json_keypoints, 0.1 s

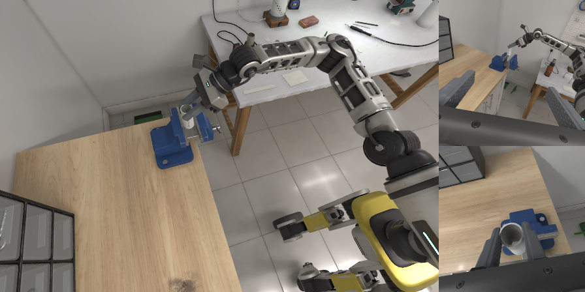R 499 -499 213, 77 1 -64, 2 -100 0, 31. L 304 87 372, 30 -93 -21, -95 -31 -1, 110. Camera 537 -122 715, -17 -43 -89, -95 30 3
{"right": {"points": [406.8, -501.2, 289.1, 498.6, -474.0, 212.4, 499.7, -524.9, 212.6]}, "left": {"points": [267.4, 198.8, 397.5, 241.8, 67.2, 371.8, 365.5, 107.2, 372.9]}}

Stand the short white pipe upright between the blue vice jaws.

{"right": {"points": [401.9, -521.0, 289.1, 494.3, -510.9, 212.5, 494.3, -530.9, 212.5]}, "left": {"points": [267.7, 198.5, 397.5, 242.1, 66.9, 371.8, 365.8, 106.9, 372.8]}}
